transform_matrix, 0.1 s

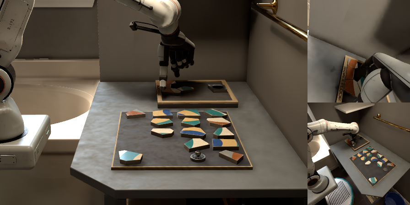R 610 232 72, 0 1 -100, 35 94 1, 100, tips 22 -16 175, 21 149 176, 9 62 105, -14 57 94, -30 56 84. Base. Camera 520 -1418 535, 2 95 -32, 100 -2 0
matrix: -0.937 0.350 0.005 0.610 0.350 0.937 0.010 0.232 -0.001 0.011 -1.000 0.072; gripper: 0.100; thumb: 0.022 -0.016 0.175; index: 0.021 0.149 0.176; middle: 0.009 0.062 0.105; ring: -0.014 0.057 0.094; little: -0.030 0.056 0.084
base: 0.000 0.000 0.000

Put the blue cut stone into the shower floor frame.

matrix: -0.920 0.391 0.004 0.612 0.391 0.920 0.009 0.222 0.000 0.010 -1.000 0.072; gripper: 0.080; thumb: 0.021 -0.001 0.176; index: 0.021 0.132 0.178; little: -0.030 0.055 0.084
